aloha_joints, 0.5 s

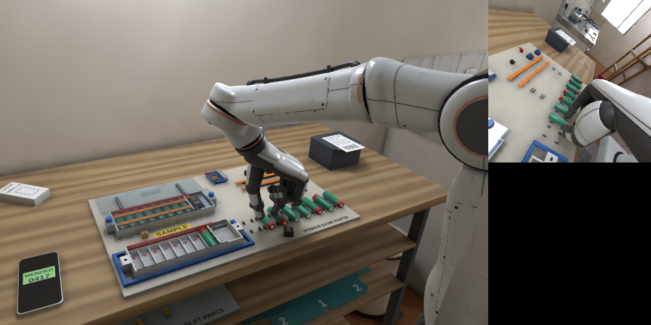R joints -33 0 109 -63 100 84, 484 134 872, -1 6 -100, 27 -96 -6, 6, tips 21 47 176, 22 87 178, 9 62 106, -14 57 94, -30 55 84. Torso joints 294. Base. Camera -213 385 1360, 86 -23 -45, -24 -97 4
[-0.577, 0.006, 1.898, -1.101, 1.749, 1.471, 0.05, 0.021, 0.047, 0.176, 0.022, 0.087, 0.178, 0.009, 0.062, 0.106, -0.014, 0.057, 0.094, -0.030, 0.055, 0.084, 0.294, 0.000, 0.000, 0.000]

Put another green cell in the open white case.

[-0.570, 0.041, 1.878, -1.096, 1.729, 1.480, 0.05, 0.021, 0.046, 0.177, 0.022, 0.087, 0.178, 0.008, 0.062, 0.105, -0.015, 0.057, 0.094, -0.030, 0.055, 0.084, 0.294, 0.000, 0.000, 0.000]
